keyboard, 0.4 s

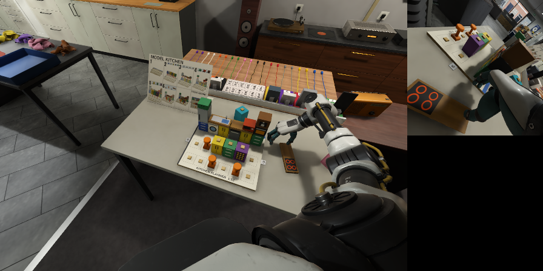R 363 644 491, 0 100 0, -99 0 11, 65, tips 15 6 125, 24 87 126, 6 87 125, -10 41 67, -22 39 60. Base. Head -24 50. Camera 695, 0 77 64, 100 0 0

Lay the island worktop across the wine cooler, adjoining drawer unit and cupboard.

> a2 f1 w3 B -31 -6 0.1
